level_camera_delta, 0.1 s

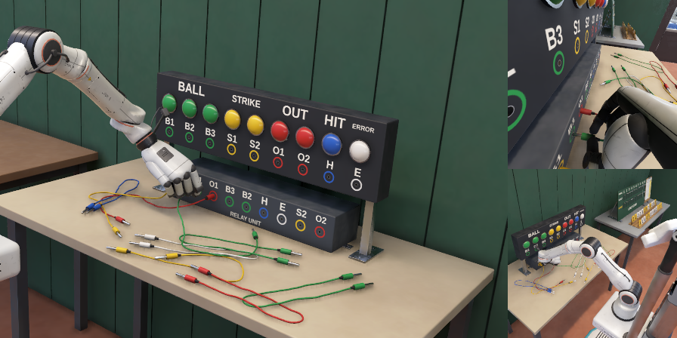R -143 707 1927, 27 88 38, 73 7 -68, 0, tips 22 51 155, 26 80 157, 9 64 88, -14 61 79, -31 59 72. Base. Camera 755, 2 30 95, 100 -7 0

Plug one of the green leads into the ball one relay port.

R503500504500498500500t503514492i503487492m500500500r500500500l501500500 B500500500
